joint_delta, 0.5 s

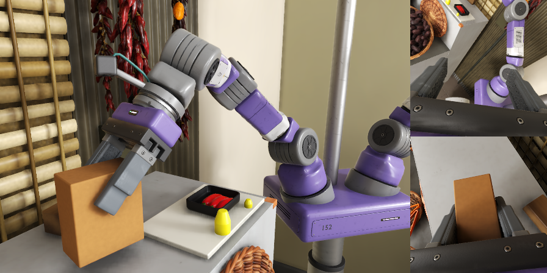R joints 62 31 52 54 109 -60 40, 481 -681 97, 37 -60 -71, -85 -52 0, 53. L joints 14 17 28 77 38 94 114, 388 39 227, -25 -87 -42, -93 11 34, 94. Torso joints 400. Camera 871 -633 266, -94 22 -25, 22 97 0

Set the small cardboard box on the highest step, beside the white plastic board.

R512495496532496519523497
